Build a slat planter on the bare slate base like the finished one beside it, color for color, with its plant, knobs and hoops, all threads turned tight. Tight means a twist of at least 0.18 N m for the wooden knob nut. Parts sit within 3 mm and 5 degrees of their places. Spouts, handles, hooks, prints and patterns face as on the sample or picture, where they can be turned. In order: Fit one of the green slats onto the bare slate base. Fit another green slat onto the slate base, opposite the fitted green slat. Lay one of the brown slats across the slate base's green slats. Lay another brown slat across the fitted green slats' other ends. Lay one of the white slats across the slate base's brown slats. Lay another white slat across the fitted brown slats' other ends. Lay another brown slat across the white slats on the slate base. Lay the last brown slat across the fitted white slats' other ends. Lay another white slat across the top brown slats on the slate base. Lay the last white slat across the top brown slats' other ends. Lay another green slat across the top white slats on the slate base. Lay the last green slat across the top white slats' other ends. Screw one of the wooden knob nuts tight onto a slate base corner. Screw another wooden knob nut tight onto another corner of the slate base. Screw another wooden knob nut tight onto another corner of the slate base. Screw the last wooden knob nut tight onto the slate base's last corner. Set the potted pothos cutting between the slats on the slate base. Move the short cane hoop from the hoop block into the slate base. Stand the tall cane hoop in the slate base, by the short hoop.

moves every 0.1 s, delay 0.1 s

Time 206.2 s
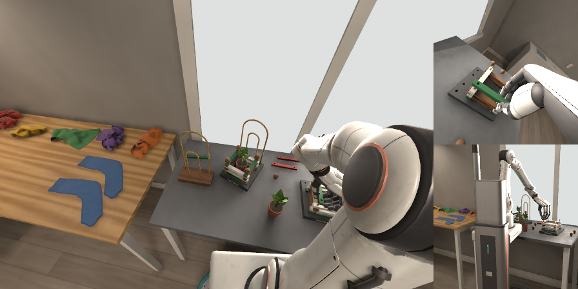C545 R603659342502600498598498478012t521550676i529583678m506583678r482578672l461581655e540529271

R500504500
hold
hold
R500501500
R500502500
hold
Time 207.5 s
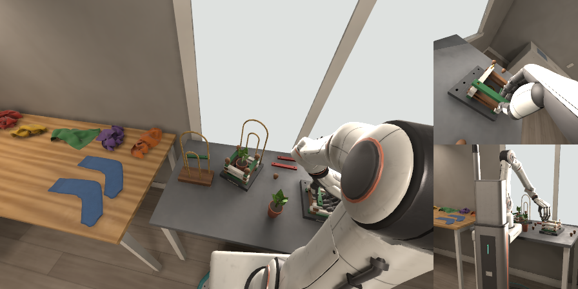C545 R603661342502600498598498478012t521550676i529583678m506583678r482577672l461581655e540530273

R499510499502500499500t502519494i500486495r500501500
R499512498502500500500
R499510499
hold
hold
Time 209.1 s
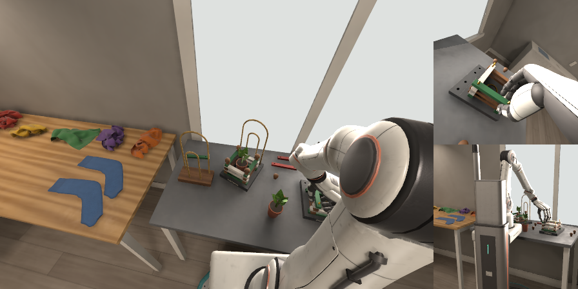C545 R603665342503600502598498478025t521543677i530590678m506590678r482591672l461593655e541530274

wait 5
R500497500
R500492500
R500485500500501501500
R499477500500502502500
R499476500500502502500
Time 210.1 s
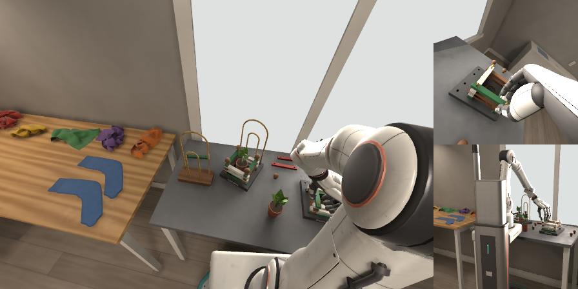C545 R603662342502600501597498478025t521543677i530590678m506590678r482591672l461593655e540530271

R499482499
R500490500500501501500
hold
hold
R500500499
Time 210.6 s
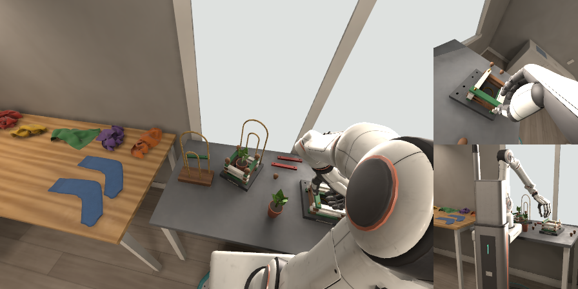C545 R602654342500600502597500475025t521543677i530590678m506590678r482591672l461593655e538529266

hold
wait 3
R499493500500497500500
R496485501499493500500
R489475502499487501500
R481469505499480502500
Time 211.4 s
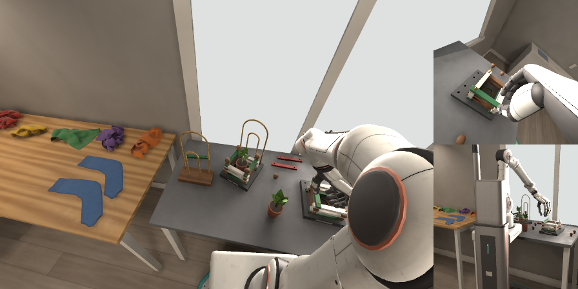C545 R601649342500600501599500483025t521543677i530590678m506590678r482591672l461593655e537529263

R472469509499476502500
R466472512499475502500
R462476515498473502500
R461480517498473502500
R460483520498473502500
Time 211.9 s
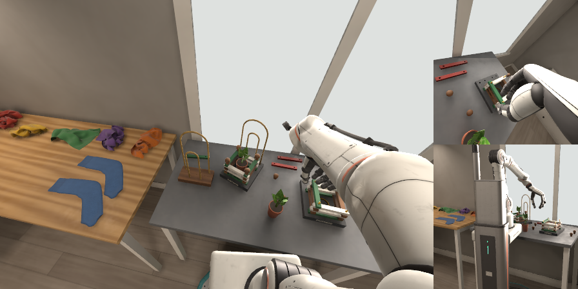C545 R586635348499600498597502524025t521543677i530590678m506590678r482591672l461593655e531530244

R461486522498474502500
R462488523498473502500
R463489524498473502500
R463491525498474502500
R464493526499474502500
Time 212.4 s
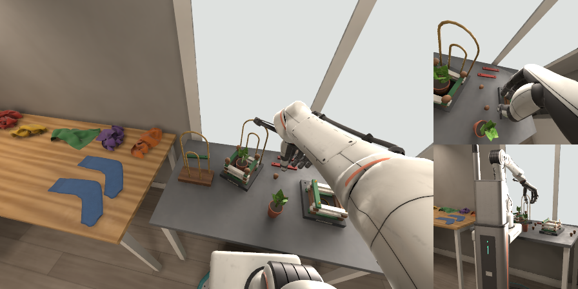C545 R562626360501600491568505573025t521543677i530590678m506590678r482591672l461593655e534531239

R465494527499473502500
R466496527498473501500
R467497527499474501500
R467499527499474501500
R468500527499474501500
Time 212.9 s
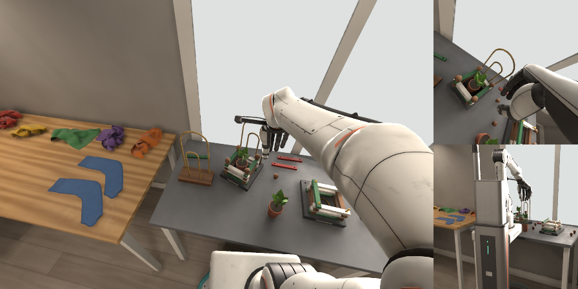C545 R543624375508599489524509597025t521543677i530590678m506590678r482591672l461593655e536530247

R469501527499473501500
R470503527499473500500
R471505527500474500500
R471506526500474501500
R472507525500474500500
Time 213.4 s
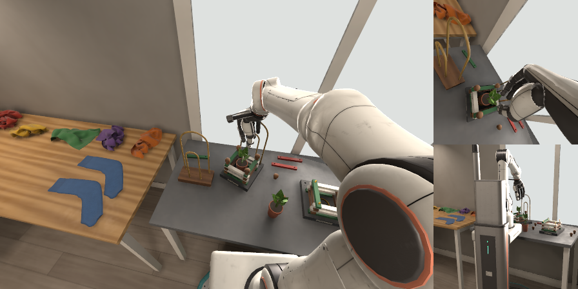C545 R526625390516598491473513596025t521543677i530590678m506590678r482591672l461593655e536529263

R472509525500474500500
R472511524500473500500
R474512523500474500500
R474514522500474500500
R474517521501473500500
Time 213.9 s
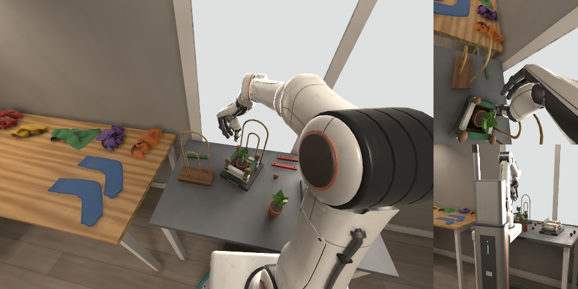C545 R511630403522598500431516570025t521543677i530590678m506590678r482591672l461593655e534532283

R474518519501474499500
R474520518501474499500
R474522516501474500500
R475524515501474500500
R475525513501473500500
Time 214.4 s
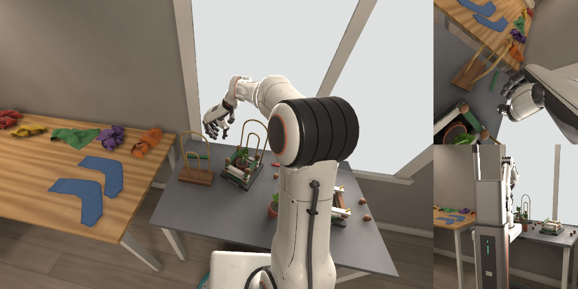C545 R497641414522597512406518528025t521543677i530590678m506590678r482591672l461593655e530540302

R475528511502473500500
R475529510502474499500
R475532508502474499500
R476534505502473500500
R478536503502474500500
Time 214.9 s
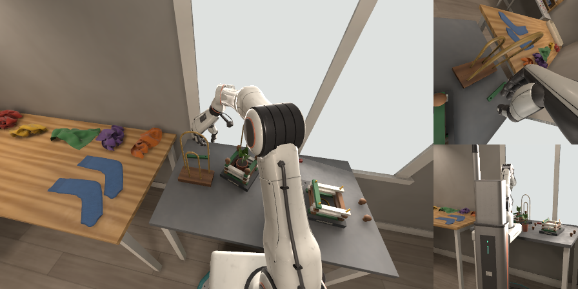C545 R482658420515596525405521478025t521543677i530590678m506590678r482591672l461593655e524553319

R478538501502474500500
R483538500502475500500
R488534499502478501500
R494525499502486501500
R498516499501492500500
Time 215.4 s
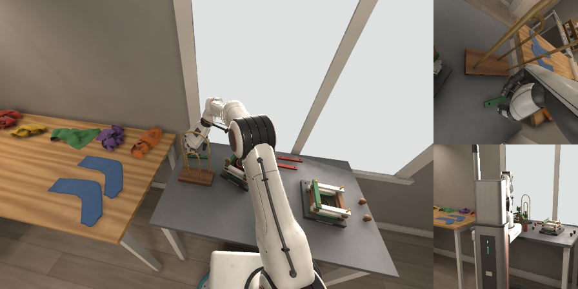C545 R471678421502595532424522439025t521543677i530590678m506590678r482591672l461593655e517569331

R500506499
hold
R501499498500500501500
R501499499
hold
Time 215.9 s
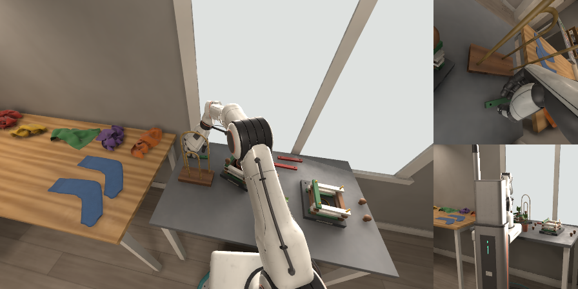C545 R471681421500595533427522435025t521543677i530590678m506590678r482591672l461593655e516572333

hold
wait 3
R502498498
hold
hold
hold
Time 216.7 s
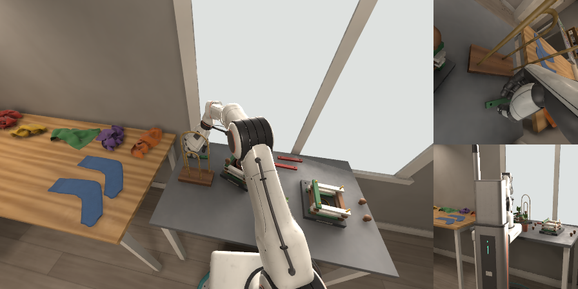C545 R471681421500595533427522435025t521543677i530590678m506590678r482591672l461593655e516571333

R502502496
R504506492
R504510493
R503512497
R503510505
R505504512
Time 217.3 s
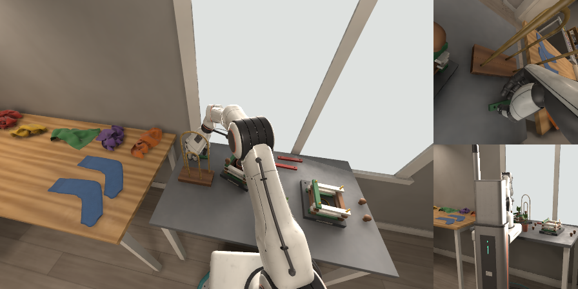C545 R472684419500594533427523435025t521543677i530590678m506590678r482591672l461593655e517571333

R506500515
R506499516
R505499517
R504499517
R504495514
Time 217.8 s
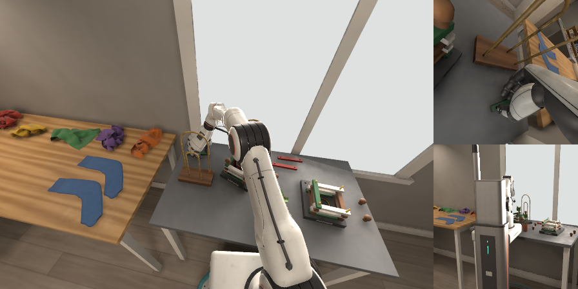C545 R474686426500595532427522435025t521543677i530590678m506590678r482591672l461593655e517580338

R504491509
R502487503
R501487499
R500491498
hold
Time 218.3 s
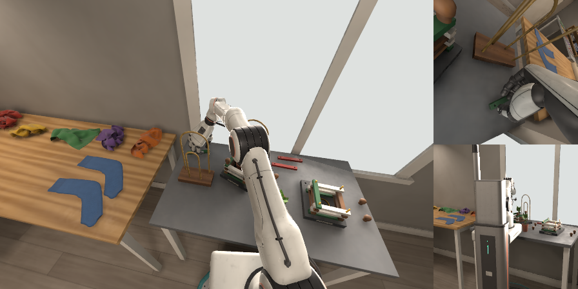C545 R476682432500595532427522435025t521543677i530590678m506590678r482591672l461593655e518583339

hold
hold
hold
R501495499500503500500
R501491499499507499500
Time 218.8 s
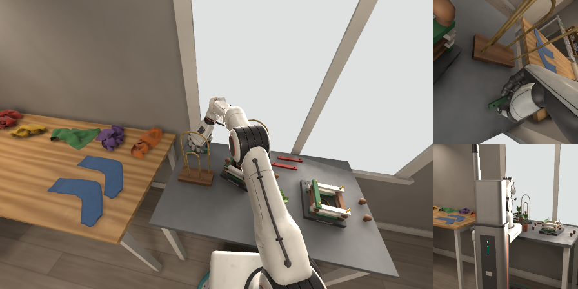C545 R475681432500595533427522435025t521543677i530590678m506590678r482591672l461593655e518582339

R502486499497513499500
R503485499496518499500
R503484500496522500500
R502486501496524500500
R502487502495525500500
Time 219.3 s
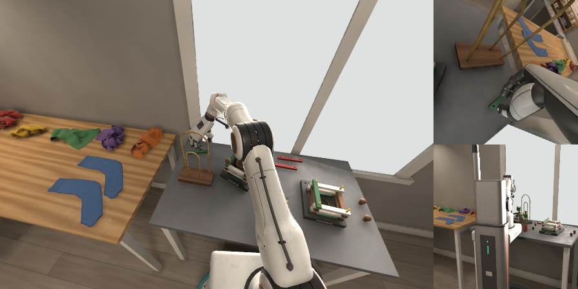C545 R477674432511596524410520461025t521543677i530590678m506590678r482591672l461593655e519577337

R503489503495524501500
R503489503496524501500
R502490503496524502500
R502490504496525502500
R503492504496525502500
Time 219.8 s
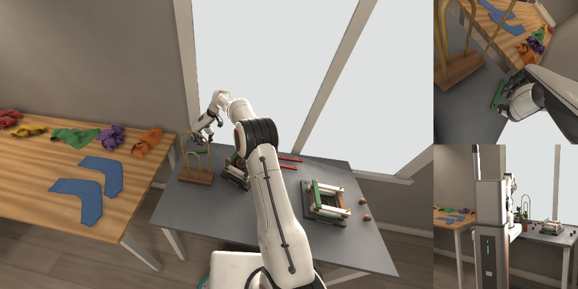C545 R478670433517598509401517500025t521543677i530590678m506590678r482591672l461593655e520572334

R503493504497524503500
R503493504497524503500
R503493504498525504500
R503494504498525504500
R503495503498524504500
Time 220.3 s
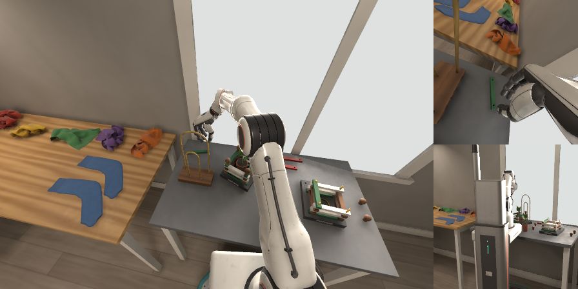C545 R479666435511599493414513549025t521543677i530590678m506590678r482591672l461593655e522567331

R503497502498524504500
R503498501499525505500
R503499500500525505500
R504502499500524504500
R503504498500524504500
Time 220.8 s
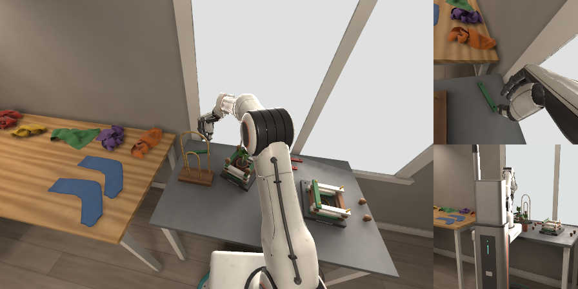C545 R479665436496599487445509583025t521543677i530590678m506590678r482591672l461593655e523560326

R503509497500525504500
R503514496501524504500
R503521495501522504500
R502525495501519503500
R502522497501514502500
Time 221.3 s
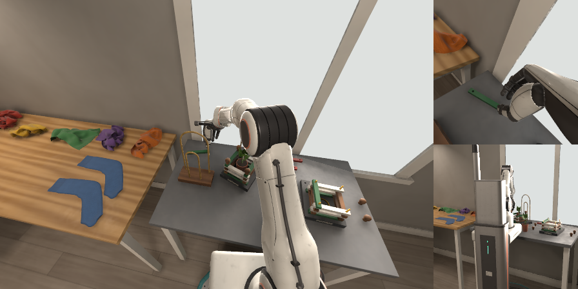C545 R480673435482598492487506599025t521543677i530590678m506590678r482591672l461593655e522556322

R501516497501508501500
R501508498501503500500
hold
hold
hold
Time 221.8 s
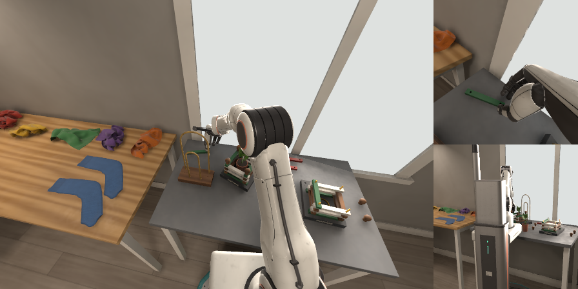C545 R480680435479598495498504600025t521543677i530590678m506590678r482591672l461593655e520557322

hold
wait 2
R498504499
R496509499
R497513499
R499512500
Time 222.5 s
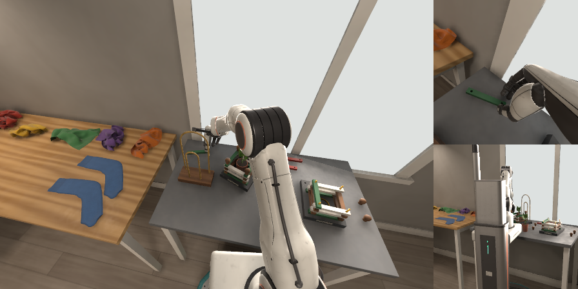C545 R479682435479598495497505600025t521543677i530590678m506590678r482591672l461593655e519558323

R500511500
R501510499
R501504499
hold
R501499499
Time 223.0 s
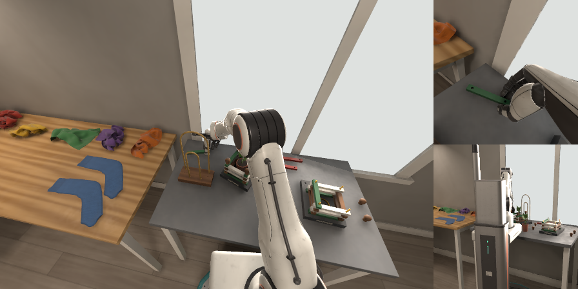C545 R479688435479598495497504600025t521543677i530590678m506590678r482591672l461593655e519561326

hold
Rt500505500i500496500m500498501r501498500l500497500
Rt500507500i500494500m500496501r501495500l500495500
Ri500494500m500495500l500495500
Rt500506500i500494500m500494500r500495500l500495500
Rt500501500i500494500m500499500r500496500l500495500
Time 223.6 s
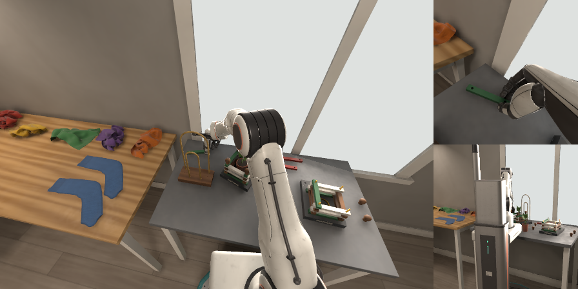C545 R479688435479598495497504600015t522549677i530584678m506586678r483586672l461588655e519561326

Rt500504498i499498499m500499499r500493500l500494500
Rt500508497i499497498m500498498
Rt501512496i499496497m500497498
Ri500495498
hold
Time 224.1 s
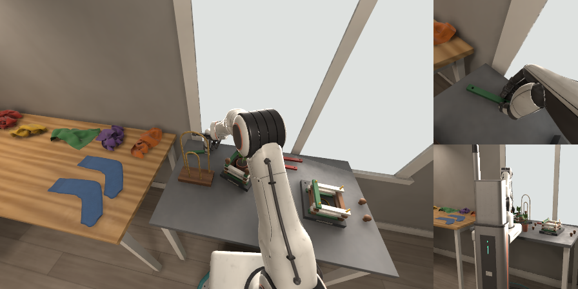C545 R479688435479598495497504600013t521550676i530583678m506585678r483579672l461582655e519561326

hold
R506499499500501499500
R512499499500502497500
R518499499500502496500
R520500498500503495500t500504499i500496499
R521500498500503495500
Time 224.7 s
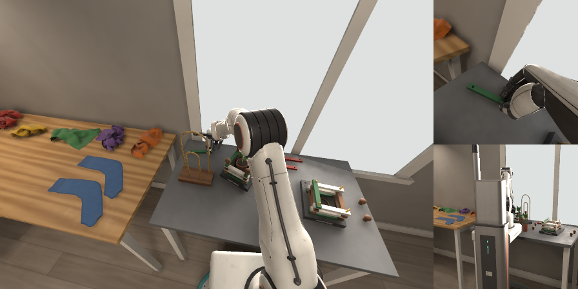C545 R483688435483598495500505600011t522552676i530583678m506586678r483579672l461582655e520560325

R520501498500503495500
R521501498500503495500
R520501498500502494500
R518501498500502495500
R515501498500502496500
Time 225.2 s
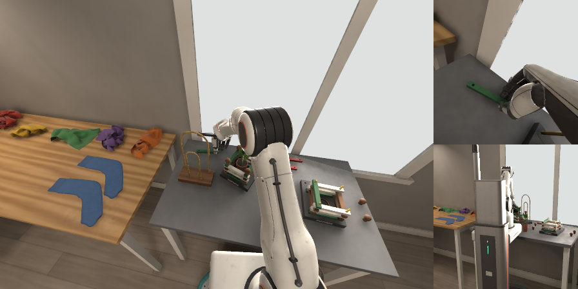C545 R493687435490599496505504600011t522551676i530583678m506585677r483579672l461582655e521558324

R510501498
hold
Rt498504499m500499500
hold
hold
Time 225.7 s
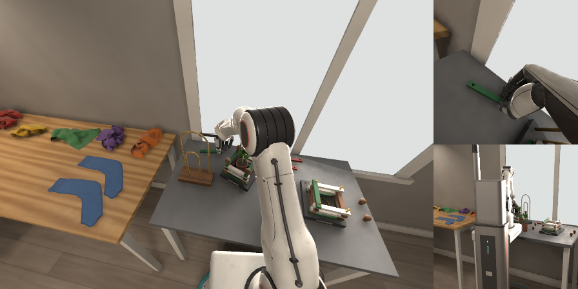C545 R498687435494600497508504600011t522551676i530582678m506584677r483579672l461582655e522558324

Rt500502500i500498500m500499500
Rt501500500i500501500m500500499
Rt501499500m500501500r500501500l500501500
Rt500498500i500502500m500502500r500502500l500502500
Rt500498500i500502500m500503500r500503500l500503500
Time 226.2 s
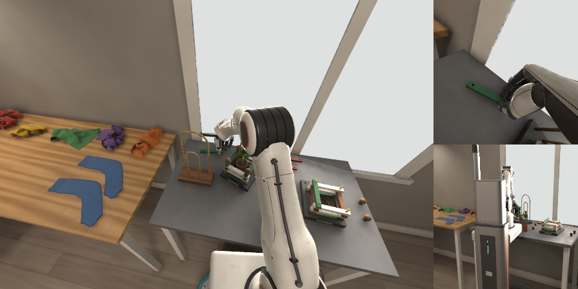C545 R498688435495600496508504600014t522550676i530584678m506585677r483579672l461582655e522558324

Rt500498500i500503500m500503500r500504500l500504500
Rt500496500i500504500m500504500r500504500l500504500
Rm500501500
Rr500506500l500506500
Rt500498500r500506500l500506500
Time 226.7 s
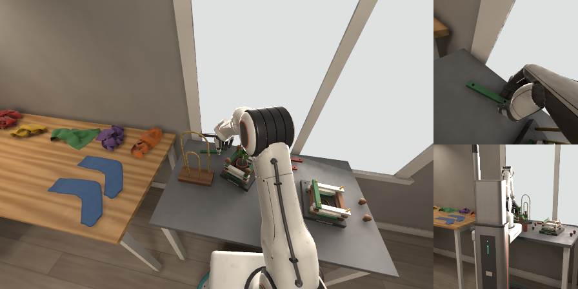C545 R498688434495600496507504600022t522545677i531588678m506590677r483584672l461587655e522558324

R500498499
R499495499501500499500i499501500m500501501
R497496498501499498500
R494499498503498496500
R494503499503498496500
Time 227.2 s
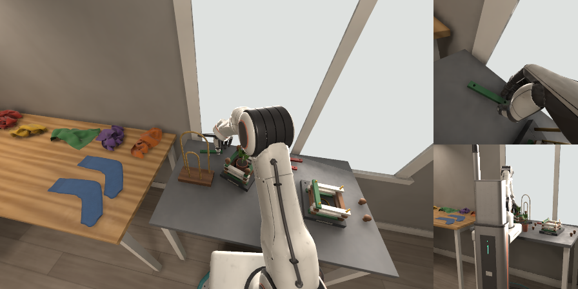C545 R497687434497600498507503600025t522544677i530590678m506590678r483590672l461593655e521557323

R496504499502499498500
R499503499
hold
R501500499
hold
hold
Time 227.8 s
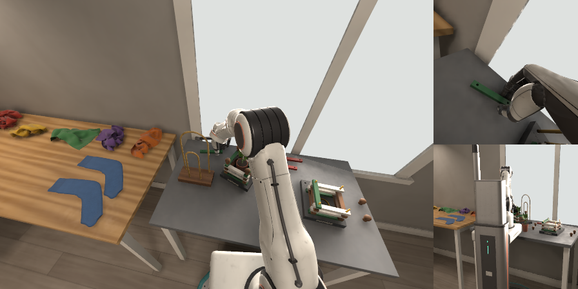C545 R495689434500600500505500600025t522544677i530590678m506590678r483590672l461593655e519558324

hold
Rt500503500i500497500m500496500r500498500l500497500
Rt500505500i500495500m500494500r500496500l500495500
Ri500494500m500494500r500496500l500495500
Rt499504500i500494500m500494500r500496500l500495500
Rt499499500i500494500m500499499r500496500l500495500
Rt500501499i500498499m500498499r500495500l500494500
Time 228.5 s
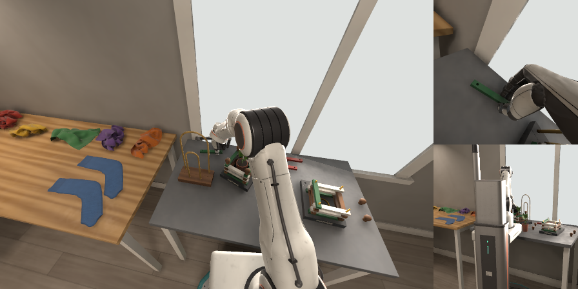C545 R496689434500600500505500600016t522547677i530585678m506585679r483586672l461588655e519558324

Rt501509497i500496498m500497498r500493500l500495500
Rt502519495i500493497m500495498
Rt502523493i499490497m500494498
Rt501521494
Ri499488496m501493497
